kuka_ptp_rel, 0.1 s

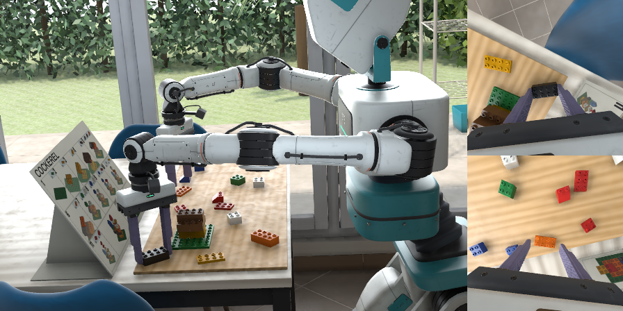R joints 102 41 -105 65 -79 88 -131, 577 -337 55, 0 0 -100, 46 89 0, 76. L joints 97 6 -108 43 -72 84 -25, 614 99 25, 0 0 -100, 86 50 0, 63. Torso joints 227. Base. Camera 387 1606 733, 1 -95 -30, -100 1 -7

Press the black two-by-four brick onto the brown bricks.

L: GRIP(52.6)
